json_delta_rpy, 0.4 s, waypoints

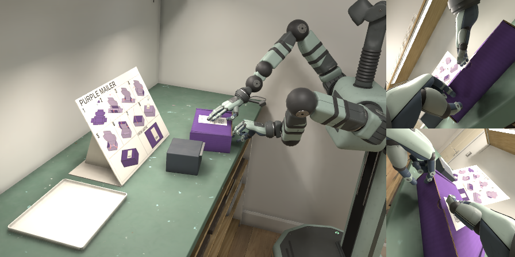R 543 -52 51, 19 8 -98, 80 56 20, 36, tips 52 72 64, 19 118 85, 0 123 91, -11 113 90. L 504 66 47, 66 -3 -75, -75 3 -66, 7, tips 13 -25 105, 13 -52 105, 5 -36 63, -8 -34 55. Base. Camera 644 1462 699, 2 -91 -41, -100 -5 7

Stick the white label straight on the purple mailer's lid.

{"right": {"position": {"x": -47.0, "y": 12.6, "z": -2.7}, "rotation": {"roll": -0.8, "pitch": 1.0, "yaw": -9.1}, "grip": 0.41, "thumb": {"thumb_x": -0.1, "thumb_y": 0.1, "thumb_z": 0.0}, "index": {"index_x": -0.7, "index_y": -0.6, "index_z": 0.8}, "middle": {"middle_x": -0.2, "middle_y": -4.8, "middle_z": 3.9}, "ring": {"ring_x": -5.7, "ring_y": -2.2, "ring_z": 1.0}}, "left": {"position": {"x": 0.2, "y": 0.2, "z": -0.2}, "grip": 0.10, "thumb": {"thumb_x": 0.2, "thumb_y": -0.1, "thumb_z": 0.0}, "index": {"index_x": 0.0, "index_y": -2.0, "index_z": 0.0}, "middle": {"middle_x": 0.0, "middle_y": 0.0, "middle_z": 0.1}, "ring": {"ring_x": 0.0, "ring_y": 0.0, "ring_z": 0.1}}, "base": {"forward": -0.1, "left": -0.1, "turn_left": 0.0}}
